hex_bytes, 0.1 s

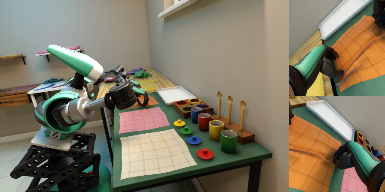R -59 394 1032, 5 100 1, 98 -5 17, 5, tips 15 39 123, 21 58 125, 4 59 125, -12 54 122, -28 56 109. L -113 393 1223, -5 100 -1, -99 -6 -16, 46, tips 15 -13 125, 21 -73 125, 4 -74 125, -12 -75 122, -28 -78 109. Base. Camera 1189, -4 31 95, 99 11 0

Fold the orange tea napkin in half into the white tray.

800800800800800800EEA8008008008008008008008008008008008008008008007FF7D97FF8008008008B68007DC800800800800800800800800800800800800800800800800
